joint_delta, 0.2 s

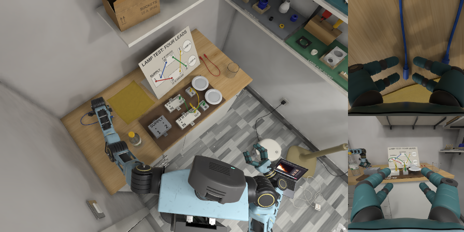R joints -50 8 36 116 134 -71 -15, 294 -299 155, 76 64 11, 65 -76 -2, 60, tips 19 -38 131, 19 38 131, -19 38 131, -19 -37 131. L joints 30 38 11 51 22 -91 172, 451 589 6, -3 7 -100, 92 38 0, 23, tips 19 19 110, 19 -20 109, -19 -20 109, -19 20 109. Torso joints 825. Base. Camera 34 110 1260, 35 3 -94, 10 -100 0

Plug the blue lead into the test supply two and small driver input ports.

R500500500500500500500501t500500500i500500500m500500500r500500500 L498498499492500509494501t500500500i500500500m500500500r500500500 B500500500
